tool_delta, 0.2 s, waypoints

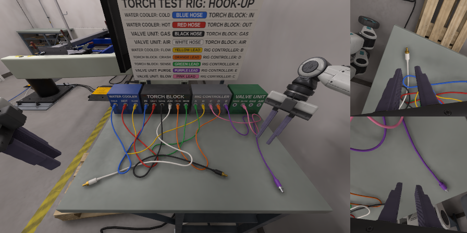R 340 380 317, -32 91 -27, 65 1 -76, 27. L -327 309 185, 17 98 10, -53 0 85, 27. Base. Head 1 41. Camera 488, 0 65 76, 100 0 0

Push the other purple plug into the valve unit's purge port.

R483547522481501459500 L500500500 B500500500 E502500
